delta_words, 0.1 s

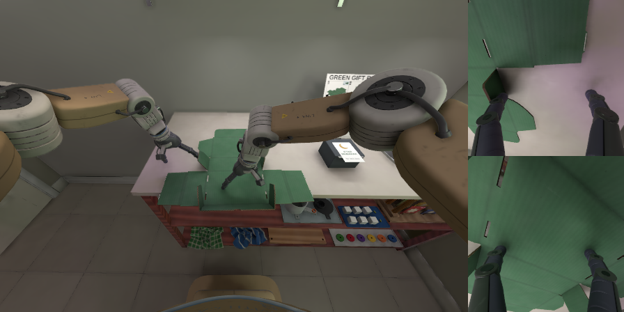R 25 497 368, -14 96 22, -85 0 -52, 126, tips 0 -75 146, 0 73 147. L -219 472 453, 17 97 18, -99 17 0, 126, tips 0 74 146, 0 -73 147. Base. Head 0 45. Camera 1313, 0 71 70, 100 0 0

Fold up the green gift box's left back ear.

R right 3 down 11 tipright 1 close 10t500511504i500475507 L right 44 up 4 tipleft 4t500500500i500492496 B500500500
